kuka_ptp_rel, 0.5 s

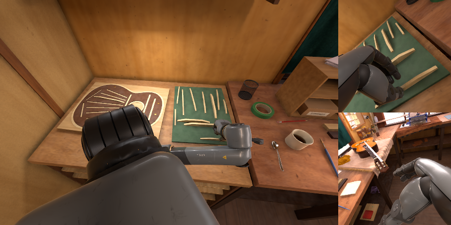R joints -40 60 64 118 -85 63 -129, 417 -426 1244, 47 60 -65, 77 -64 -3, 96, tips 17 -13 122, 29 106 123, 6 107 125, -18 107 121. L joints 0 21 -27 117 -22 -104 81, 469 270 911, 3 5 -100, -52 -85 -5, 16, tips 17 -30 124, 25 -62 124, 6 -63 125, -13 -40 66. Torso joints 725. Base. Head 62 48. Camera 86 70 1478, 31 59 -75, 89 -46 0

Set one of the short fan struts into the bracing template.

L: PTP_REL {A1 -0.89, A2 -0.01, A3 -0.26, A4 -1.41, A5 -0.29, A6 2.00, A7 0.96}
L: GRIP(15.5)
